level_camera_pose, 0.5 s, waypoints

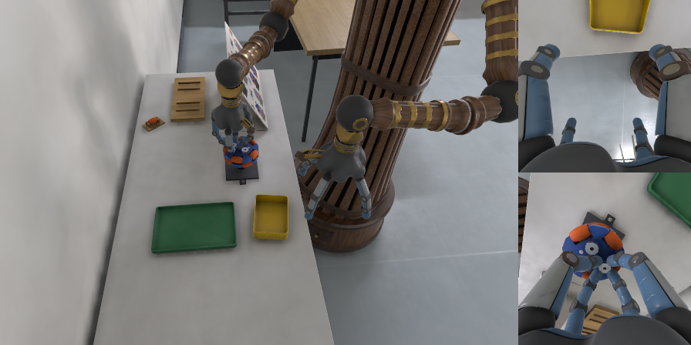R -75 866 900, 0 100 1, -99 0 16, 20, tips 0 -19 177, 20 0 178, 0 20 178, -19 0 178. L 223 794 637, 0 100 0, -72 0 69, 195, tips 0 110 179, 110 0 179, 0 -110 179, -110 0 179. Base. Camera 991, 1 75 66, 100 -2 0
R481716475500600501401500516020t500500500i500500500m500500500r500500500 L556698409500600500428500569195t500500500i500500500m500500500r500500500 B500500500

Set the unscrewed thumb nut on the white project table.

R481716475500600500401500486003t500508496i486501493m500486493r514500493
